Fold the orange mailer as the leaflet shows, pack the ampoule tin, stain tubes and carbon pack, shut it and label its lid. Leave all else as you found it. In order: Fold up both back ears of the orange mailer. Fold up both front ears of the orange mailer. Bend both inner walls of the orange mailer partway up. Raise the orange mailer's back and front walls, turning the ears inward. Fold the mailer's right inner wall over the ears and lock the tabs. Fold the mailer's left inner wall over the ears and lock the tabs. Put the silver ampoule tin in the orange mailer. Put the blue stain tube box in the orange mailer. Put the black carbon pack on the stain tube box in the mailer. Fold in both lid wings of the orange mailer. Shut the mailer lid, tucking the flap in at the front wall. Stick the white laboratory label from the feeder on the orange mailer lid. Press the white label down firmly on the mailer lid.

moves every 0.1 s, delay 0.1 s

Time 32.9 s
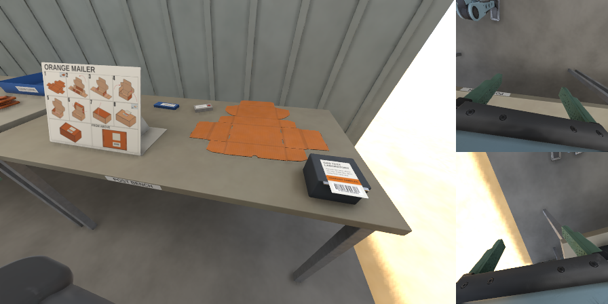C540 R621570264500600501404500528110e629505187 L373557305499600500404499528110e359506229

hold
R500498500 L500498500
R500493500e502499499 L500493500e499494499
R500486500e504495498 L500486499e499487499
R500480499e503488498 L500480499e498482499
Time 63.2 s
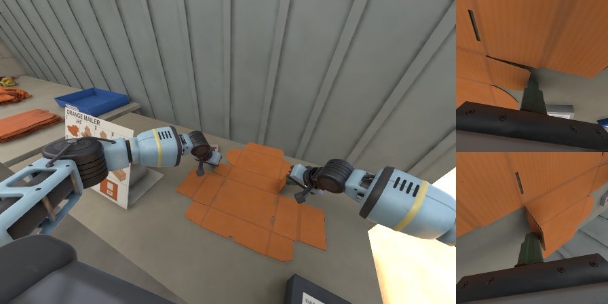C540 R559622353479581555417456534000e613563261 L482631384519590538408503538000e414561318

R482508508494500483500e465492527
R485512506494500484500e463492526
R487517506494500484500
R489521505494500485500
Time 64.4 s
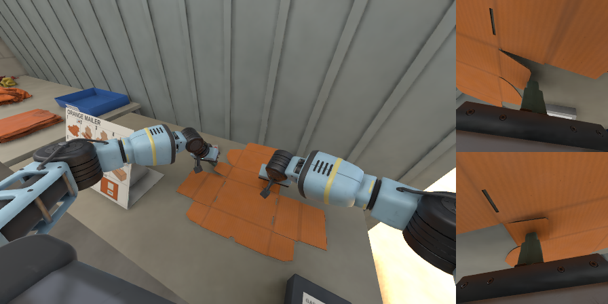C540 R548630358513590541408496539000e588561279 L484628384535588532410522537000e410563316

L519492492492501482500
L526490489493501483500
L531491488497500493500e507500503
L534493487501500503500e516490508
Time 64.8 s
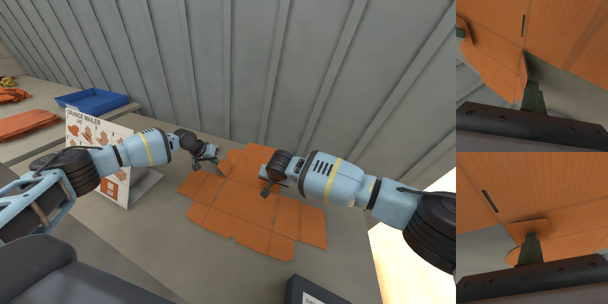C540 R547629358513590541408496538000e587561279 L490624381556580523419548534000e407567314

L532498487505501511500
L527505489506501516500
L520510492507500517500
L517513494507499517500
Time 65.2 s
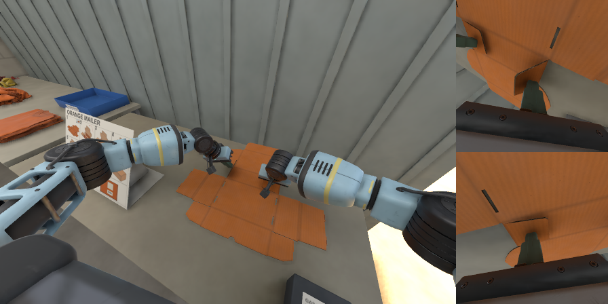C540 R547629358513590541408496538000e587561279 L503623376546585527414535537000e416562318

L514519496507499517500
L512521497507500516500
L507515498505500510500
R499504499 L502502500
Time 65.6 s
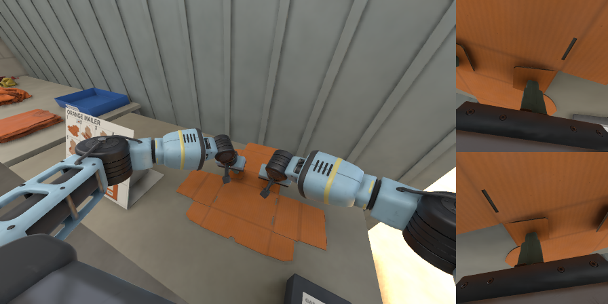C540 R547629358513590541408496539000e587561279 L509630373524590536408509538000e430562320

R502487498500500502500 L498485501499500499500e493489501
R506467497500500504500 L493465503498501497500e485479502
R514453495 L486452506
R516455489 L481455504499500500500
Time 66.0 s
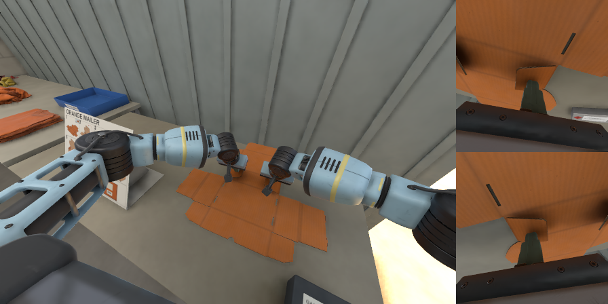C540 R549623357511590542408493539000e591557277 L508623373522590537408507538000e429557320

R515469477496500500500 L473469494497500502500
R512483464493500500500e525485486 L466484483494500504500
R507498455491500501500e524492485 L463498474492500505500
R503506451490500502500e522499485 L463506468491500506500
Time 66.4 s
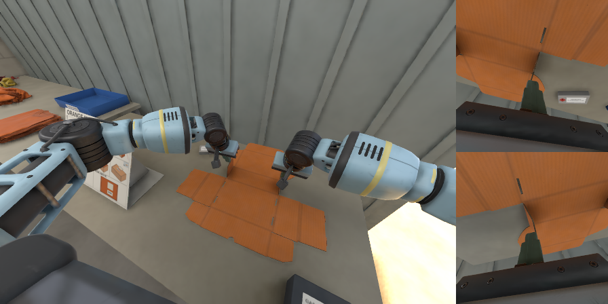C540 R554609348510592538408494539000e602549272 L497609371520592533408507538000e418550320

R502511449489500503500e520503485 L463510466491501506500e471497491
R502512449489500503500e519503484 L464510466491501506500e471497490
R501512449489500502500 L464511465491500505500e473500489
R501512449489500502500 L463512465491500506500e473501488
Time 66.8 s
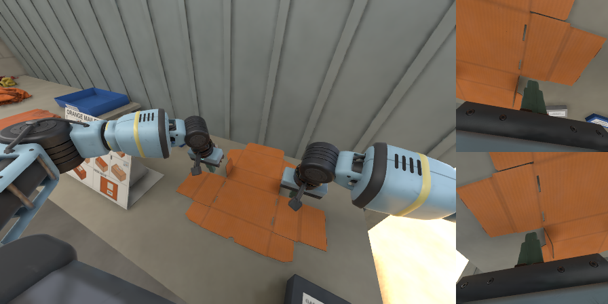C540 R555612327506597524408496539000e611549265 L482612357513597521408504538000e405548316

R501510450489500503500 L463511466491500506500e474500487
R502511450489500503500 L464510466491500506500e474500486
R501511449489500502500 L464511466490500505500e475502485
R501510453490500502500 L466510468491501505500e477502485
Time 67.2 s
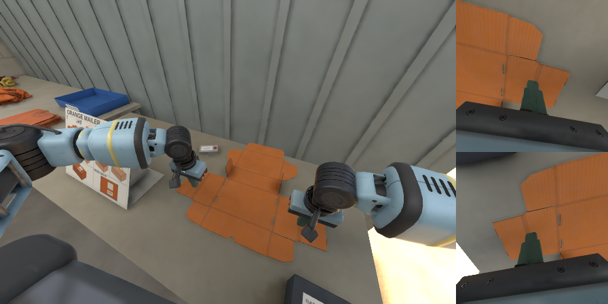C540 R556616306503600509408499539000e618551259 L466617342505599509408501538000e393549310

R501506471 L479506480
R500502489497500501500 L493502493498500502500
R500501499
hold
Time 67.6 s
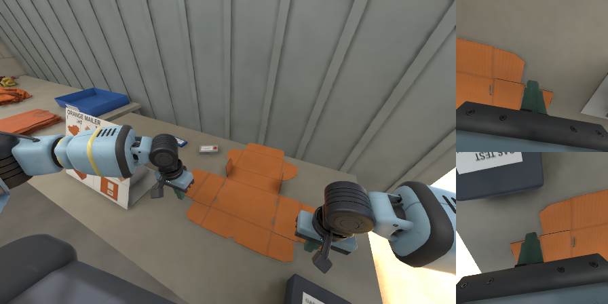C540 R556619293501600500408500539000e621553254 L457619333500600501408500539000e387549306

hold
hold
R497512500 L502513499
R495524500 L504526498
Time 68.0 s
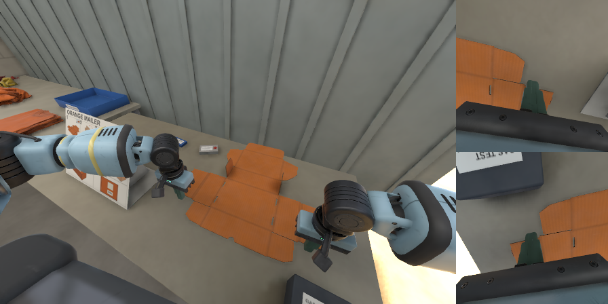C540 R556619293500600500408500539000e621554255 L457620333500600501408500538000e388550307

R495529499 L504531498
R496525500 L503526498
R497519500501500500500 L502520498
R498513500 L501514499
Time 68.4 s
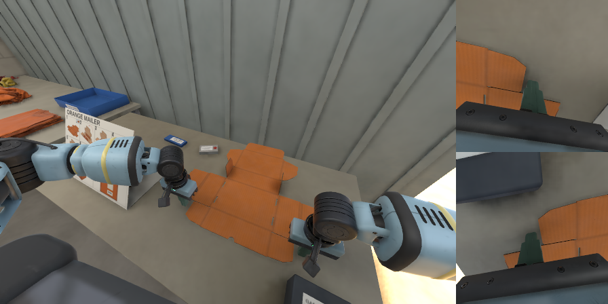C540 R554630292501600499408501539000e619559256 L459630332500600500408500539000e389554307

R500507500 L501507500
L501504500
hold
hold
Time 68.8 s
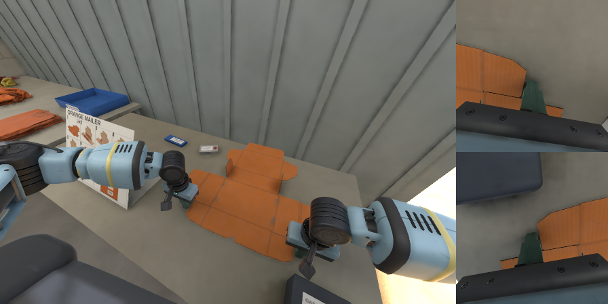C540 R554633293500600500408500539000e619561256 L459633332500600500408500538000e390556308

L500503500
R500501501 L501501500
R498501501 L503501499
R496501502 L505501498
R494501503 L507501497e504498503
R494500503 L507501497
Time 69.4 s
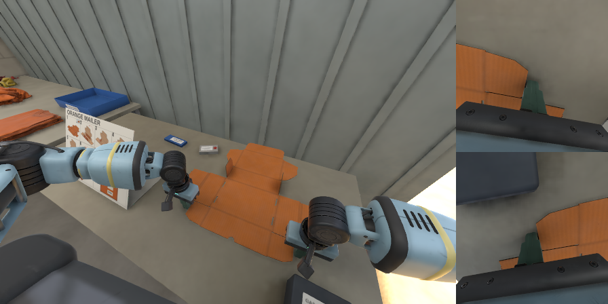C540 R553633293501600500408501539000e618561257 L460633332500600501408499538000e391556308

R495499503 L505499498
R496497502 L504497498
R496493502 L504493498
R495489502 L505489498
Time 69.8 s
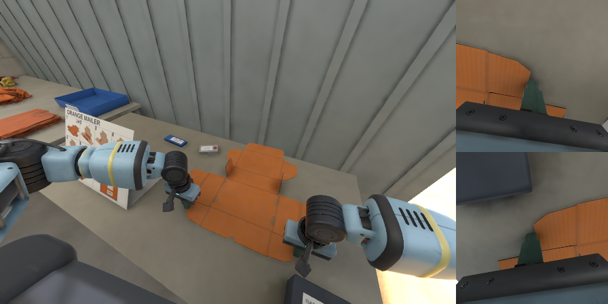C540 R552632293502600499408502539000e617561257 L461633331499600501408499538000e392555309

R494485503 L506485497
R494484502e499489504 L506485497
R501493500 L499494500499501498500
R508505497 L492506503
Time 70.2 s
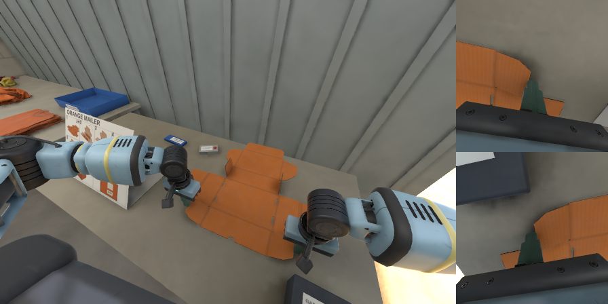C540 R551626294501600500408501539000e617558258 L461627331499600501408499538000e391553309

R508514497 L492514504
R502516498 L498516501
R496511501501500502500 L504511499499500498500
R492503504501500503500 L508504497499500497500e501499501
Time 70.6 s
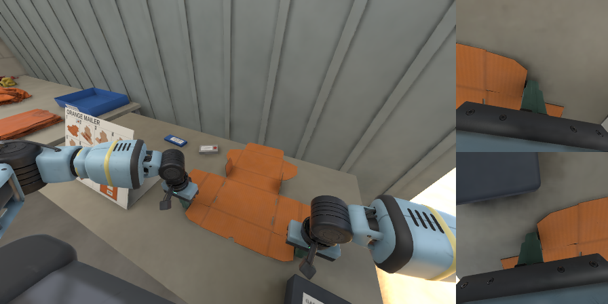C540 R553632293500600500408500539000e618560256 L459633332501600500408501539000e390555307

R493495503501500503500 L507495497499500497500
R495490502501500503500 L506490497499500497500
R496491502 L505491497
hold
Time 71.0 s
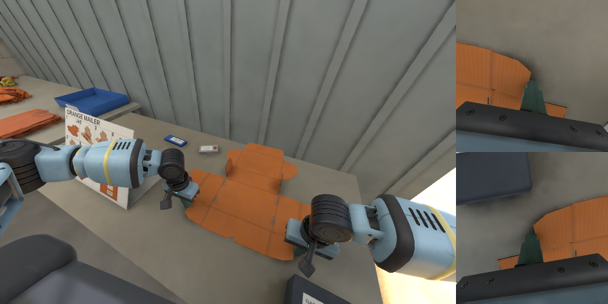C540 R552630293497600501408497539000e619560256 L461631331504600499408504538000e390555308

hold
hold
R496492502500499499500 L504492498501500501500
R496487503499499497500 L504487498502500504500
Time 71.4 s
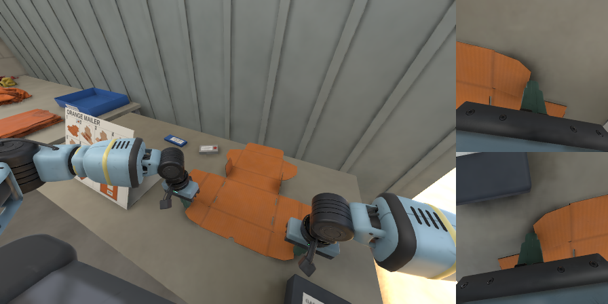C540 R552629294497600501408497539000e619560256 L461630331504600499408504538000e390554307

R502494500499499497500 L498494501
R509506497 L491507503
R509514496 L491514503
R503516498 L497516501
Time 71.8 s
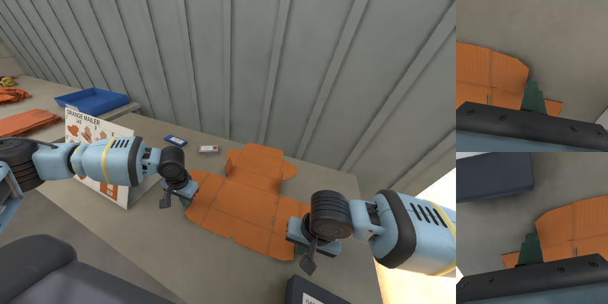C540 R553629293501600500408501538000e618558257 L459629332500600501408500538000e390553308

R496511502501500502500 L504511499499500498500
R492504504501500504500 L508503497498500497500
R493495503502500503500 L508495497499500497500
R495489502502500503500e501493500 L506490498499500497500
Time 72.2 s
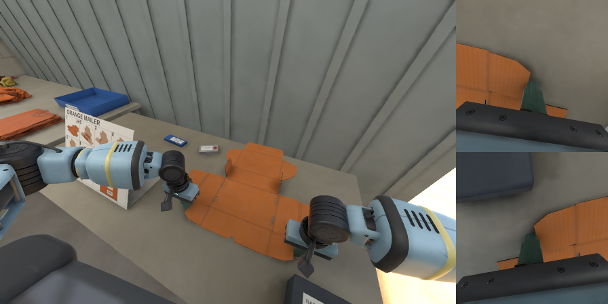C540 R552632294498600501408498539000e618561256 L461633331503600499408503538000e390556307

L504491498
R497496501
hold
hold
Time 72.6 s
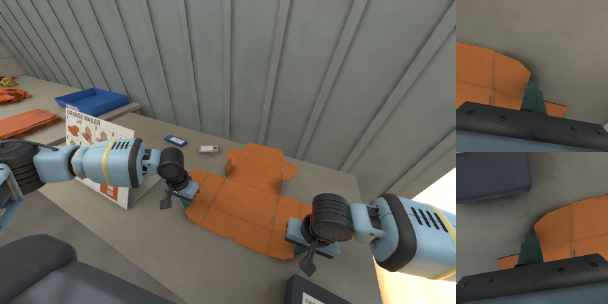C540 R552630294496600502408496539000e619560256 L461630331505600499408505538000e389555307

R514499504500495501500 L516499489500497499500
R532498507500491501500 L529498479500493499500e517501511
R541498507500490501500 L537498473499491499500e523502514
R538499506500491502500 L534500475499491500500
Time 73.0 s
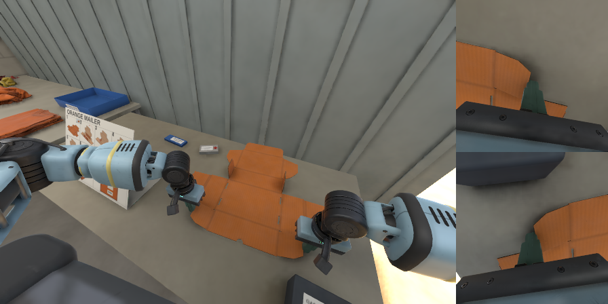C540 R561629295496600502405496532000e622558252 L468630326505600499405505531000e392555309

R521499505502494507500 L521502484500494500500
R503499503504497514500 L508505494500498500500
R494499501504499517500 L501505499500500500500
R492497501504500518500 L500505499
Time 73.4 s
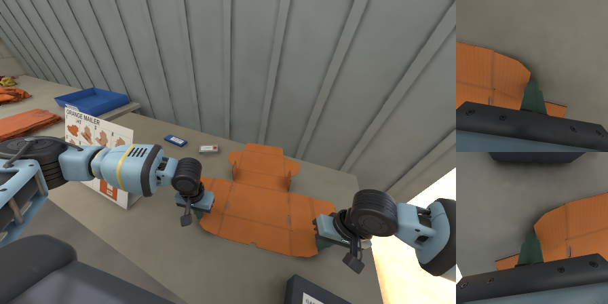C540 R569628297483598504405483525000e629557242 L475631321504600500403504524000e399556313

R490495502505500518500e508503481 L500505499
R487493503505499518500e506502484 L501505499
R479489504504499517500 L501503499
R470487506503500514500
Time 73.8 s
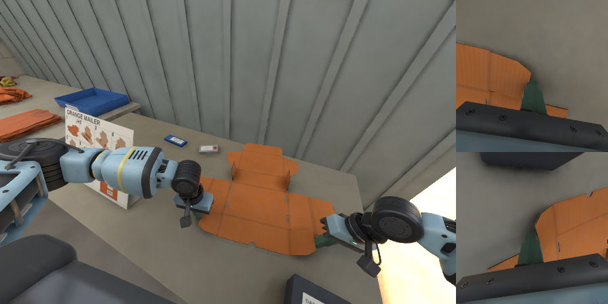C540 R565626298460591511412458522000e633559233 L474633321504600500403504524000e399558312

R467491508501500503500
R467496509498500492500
R471502507496500486500
R477506506496500484500e475493543
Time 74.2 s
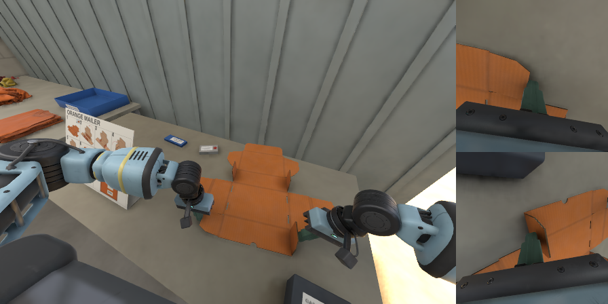C540 R552623301460591510412458523000e629561240 L474633321504600499403504524000e399558312

R482510504496500483500
R485512504496500483500
R487517504496500483500
R489520503497500484500
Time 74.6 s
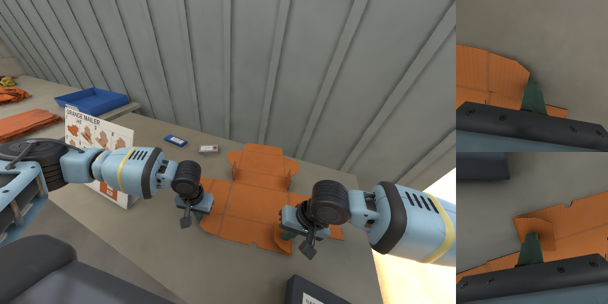C540 R544627303483599504405483525000e618558258 L474633321504600499403504524000e399558312

R493515502498500490500 L502500500
L504499500
L506495499499501495500
L507490498497501490500
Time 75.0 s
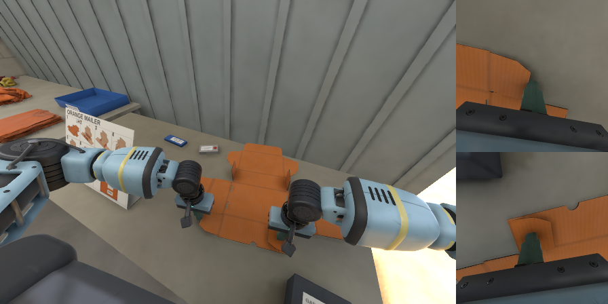C540 R542631304496600502403496525000e609558266 L474633321504600500403504524000e399558313

L508490498496500485500
L509494497495500482500
L511496497495501481500
L514494496495501480500
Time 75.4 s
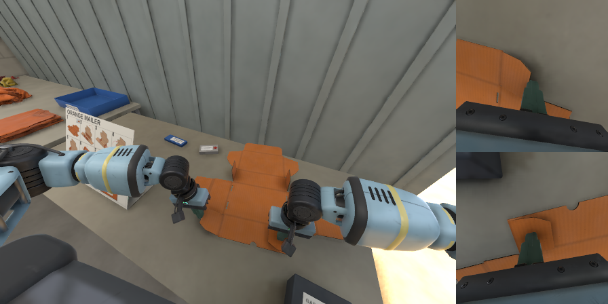C540 R542630304497600501403496525000e609558266 L476629321525597495406525523000e391558308

L519491495494501480500
L526489493495501482500e496503496
L533491493498501493500
L537493491501500504500
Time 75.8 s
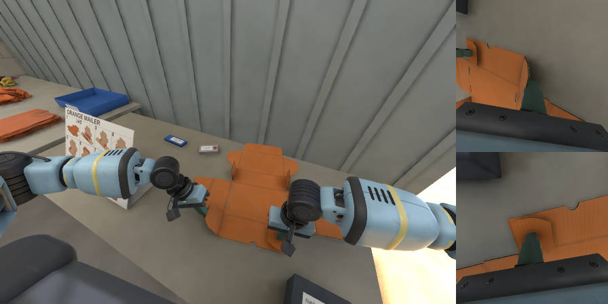C540 R542631304496600502403496525000e609559266 L484625318548587488415549521000e385560304

L533499492503500512500
L527505493504500516500
L520509496504500518500
L517513497505500518500e551495519
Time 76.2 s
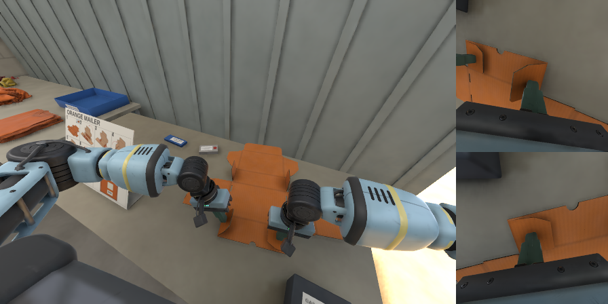C540 R542631304496600502403496525000e609559266 L497625315531595492408532524000e402559314

L515518498505500518500
L512521498505500516500
L507515499503500510500
R500504499 L502504500
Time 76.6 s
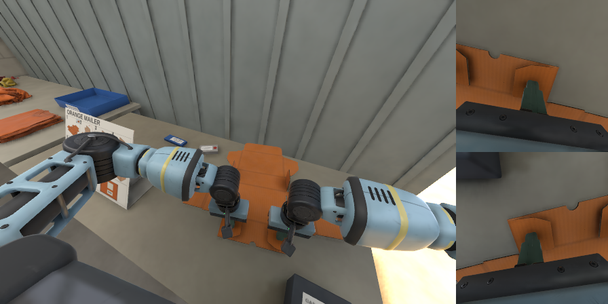C540 R542631304496600502403496525000e609559266 L502631314506600499403506525000e423559320

R503486498500500502500 L498486501499500498500
R508464497500500504500e515480490 L492464502498500496500
R516450497e519471486 L484450504
R523453496500499500500 L477453507500500500500
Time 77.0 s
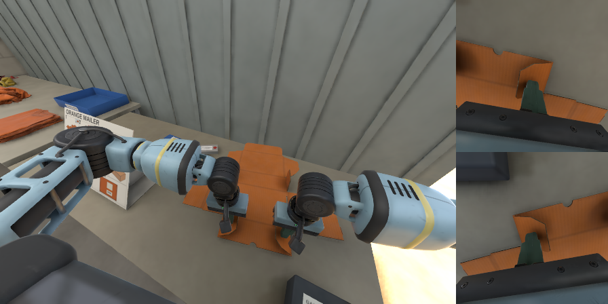C540 R544621303493600502404493525000e612555264 L500621314508600498403508525000e422555320

R535471502499498498500 L470471518501501502500
R546489509499497498500 L465490529500503502500
R551503513499497498500 L462503536500504502500e469496490
R551509515500496498500 L462509537500504502500e473499490
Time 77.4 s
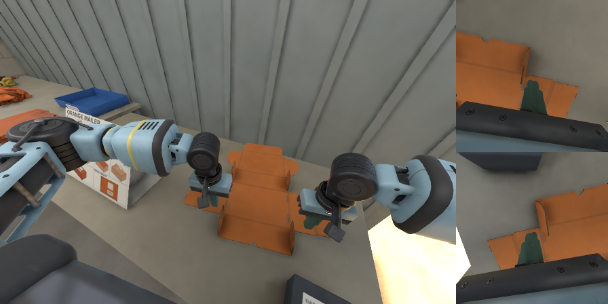C540 R563611305495600501402495521000e622548253 L485612325506600499404506528000e406547316

R551512515500496498500 L462512537501503502500e479501491
R551512516500496498500 L462513538501503502500
R551512515499496497500 L463512538501504502500
R551512515499497497500e505501492 L463512538501504502500
